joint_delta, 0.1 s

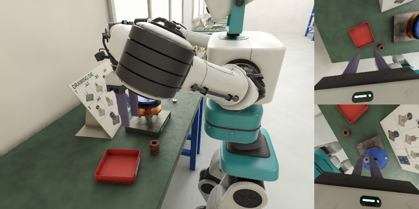R joints 101 15 -80 98 -77 101 -150, 393 -9 1058, 0 0 -100, 82 -57 0, 24. L joints 136 55 -118 119 118 -88 54, 365 240 1066, 0 0 -100, -6 -100 0, 54. Torso joints 368. Base. Camera 112 724 1394, 28 -84 -47, -96 -29 -5

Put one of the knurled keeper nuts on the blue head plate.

R498501499502498498501476 B500500500
